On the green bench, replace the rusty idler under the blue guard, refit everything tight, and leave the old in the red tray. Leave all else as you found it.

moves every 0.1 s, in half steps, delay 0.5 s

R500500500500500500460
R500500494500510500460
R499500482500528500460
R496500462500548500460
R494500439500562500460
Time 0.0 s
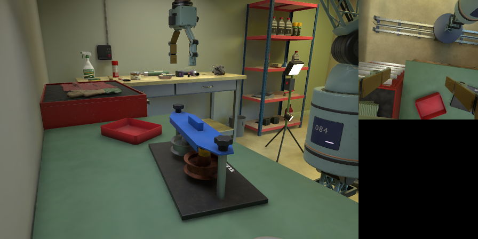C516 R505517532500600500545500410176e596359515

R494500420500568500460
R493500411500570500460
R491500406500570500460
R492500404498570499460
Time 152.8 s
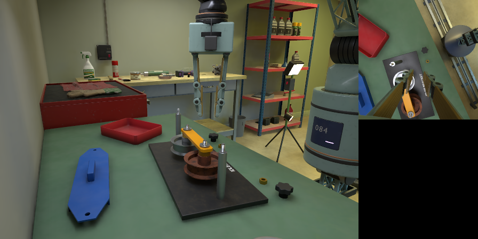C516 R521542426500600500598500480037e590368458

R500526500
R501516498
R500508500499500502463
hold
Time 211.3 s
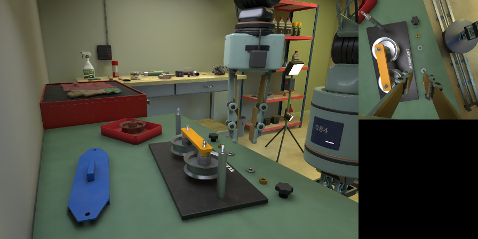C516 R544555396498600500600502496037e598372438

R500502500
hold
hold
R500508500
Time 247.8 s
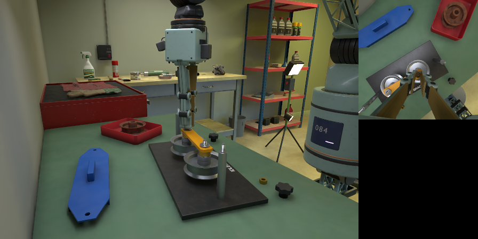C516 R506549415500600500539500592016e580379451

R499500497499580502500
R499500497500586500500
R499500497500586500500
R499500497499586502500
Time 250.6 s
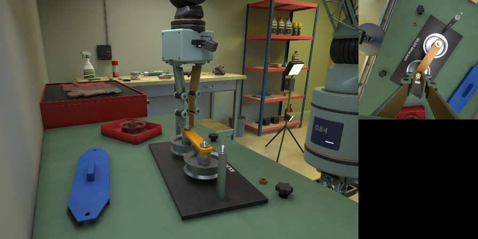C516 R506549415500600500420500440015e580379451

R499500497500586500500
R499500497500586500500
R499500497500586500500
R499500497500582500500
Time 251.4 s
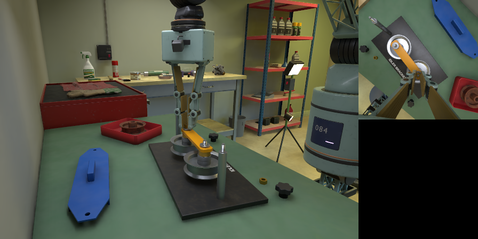C516 R506549415500600500417500556015e580379451

R499500497500500500511
hold
hold
hold
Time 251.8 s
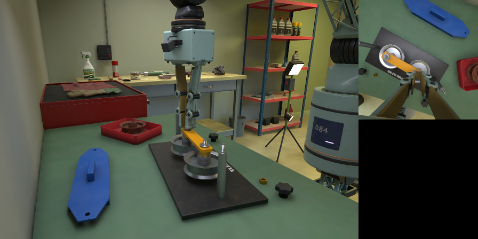C516 R506549415500600500439500579015e580379451

R500500500500486500500
R500500500500452500500
R500500500500426500500
R500500500500416500500
R500500500500414500500
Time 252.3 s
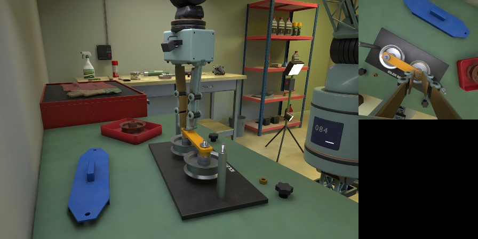C516 R506549414500600500439500579026e580379450

R500500500500414500500
R500500500500416500500
R500500500500416500500
R500500500500416500500
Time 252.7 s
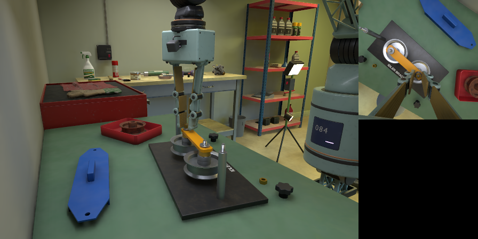C516 R506549414500600500423500564026e580379451

R500500500500416500500
R500500500500416500500
R500500500500414500500
R500500500500416500500
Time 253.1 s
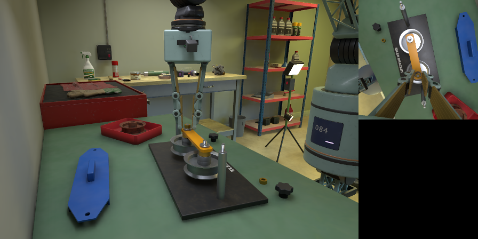C516 R506549414500600500400500500026e580379451

R500500500500416500500
R500500500500414500500
R500500500500414500500
R500500500500416500500
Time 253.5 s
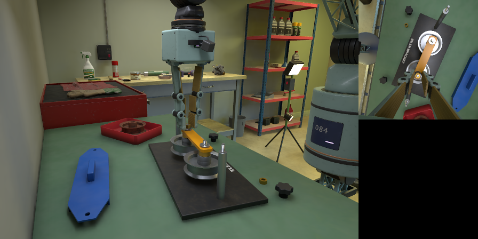C516 R506549414500600500419500442026e580379451

R500500500500416500500
R500500500502414501500
R500500500502414501500
R500500500500416500500
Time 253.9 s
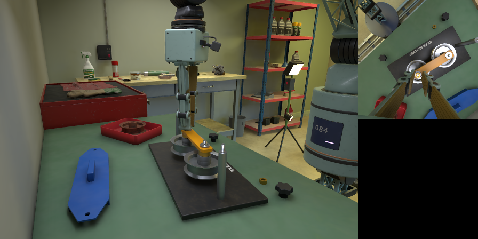C516 R506549414500600500468500405026e580379451

R499500502500416500500
R500500500500416500500
R501500498500416500500
R500500500500416500500
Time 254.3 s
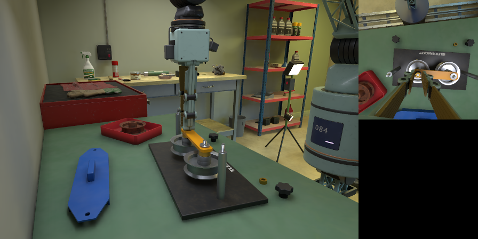C516 R506549414500600500529500404026e580379451

R499500502500416500500
R500500500500416500500
R500500500500416500500
R500500500500414500500
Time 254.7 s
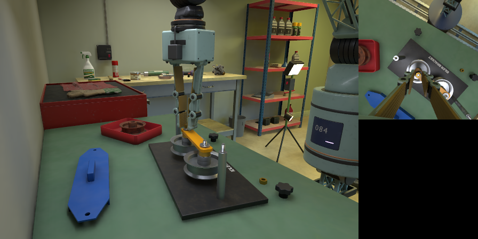C516 R506549414500600500579500439026e580379451

R500500500500414500500
R500500500500416500500
R500500500500416500500
R500500500500416500500
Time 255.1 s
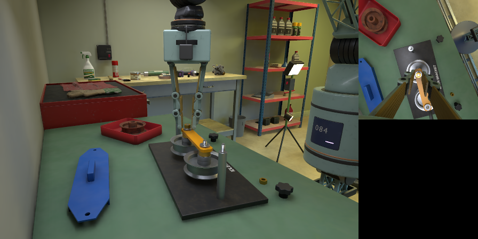C516 R506549414500600500600500496026e580379451

R500500500500416500500
R500500500500438500500
R500500500500470500500
hold
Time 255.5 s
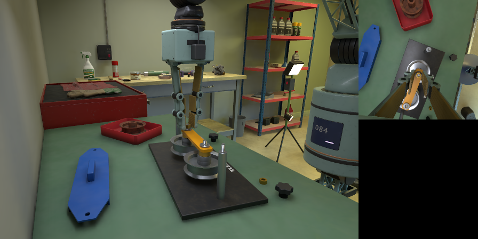C516 R506549414500600500588500548026e580379451

R500500500500500500474
hold
hold
hold
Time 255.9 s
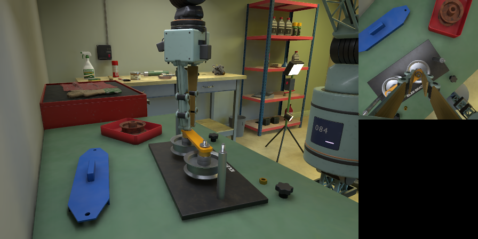C516 R506549414500600500542500591026e580379451

hold
hold
hold
R499500497500522500500
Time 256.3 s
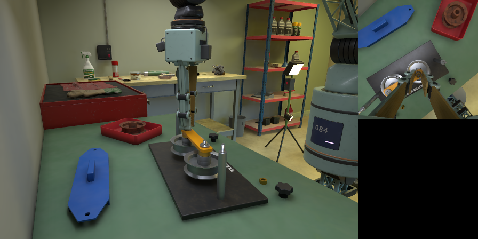C516 R506549414500600500539500592020e580379451

R499500497500556500500
R499500497499578502500
R499500497499586502500
R499500497500586500500
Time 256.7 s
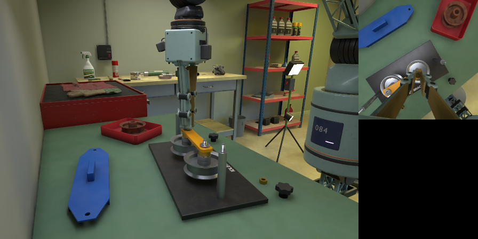C516 R506549415500600500539500592015e580379451

R499500497500586500500
R499500497500588500500
R499500497500588500500
R499500497499586502500
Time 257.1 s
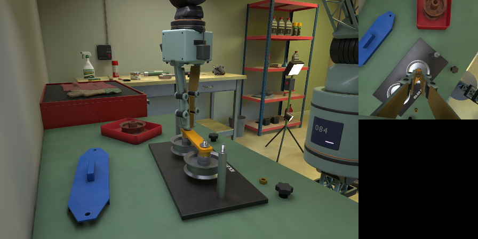C516 R506549415500600500572500570015e580379451

R499500497500586500500
R499500497500586500500
R499500497499588502500
R499500497499586502500
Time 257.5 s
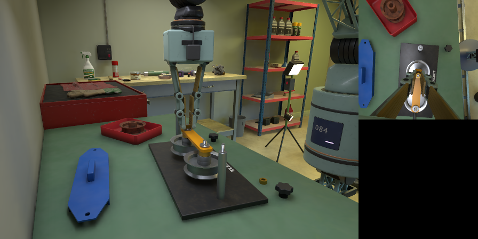C516 R506549415500600500599500514015e579379451

R499500497499586502500
R499500497500584500500
R499500497500584500500
R499500497500586500500
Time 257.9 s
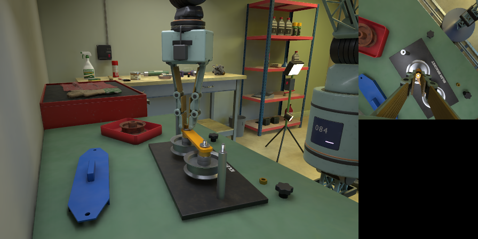C516 R506549415500600500589500454015e579379451

R499500497500586500500
R499500497500586500500
R499500497500586500500
R499500497500588500500
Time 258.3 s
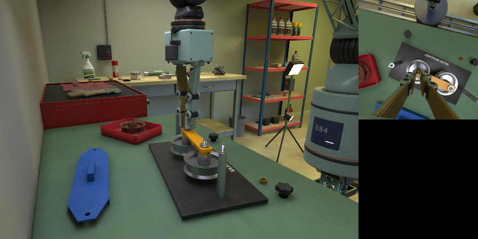C516 R506549415500600500546500411015e579379451

R499500497500588500500
R499500497500580500500
R499500497502552501500
hold
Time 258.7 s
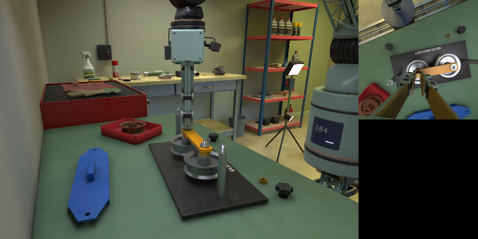C516 R506549415500600500486500401015e579379451

R499500497500504500500
hold
hold
R499500497500534500500
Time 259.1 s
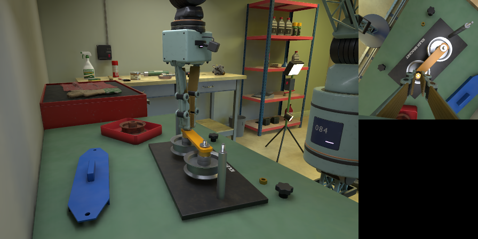C516 R506549415500600500434500425015e579379451

R499500497500568500500
R499500497499584502500
R499500497499584502500
R499500497500584500500
R498500499500584500500
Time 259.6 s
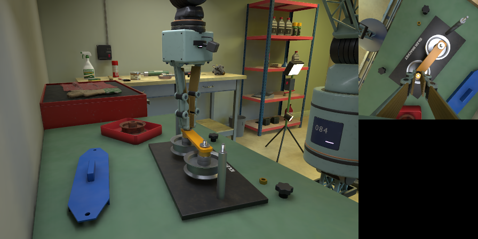C516 R506549415500600500431500428015e580379450

R499500497499576502500
R499500497499548502500
hold
hold
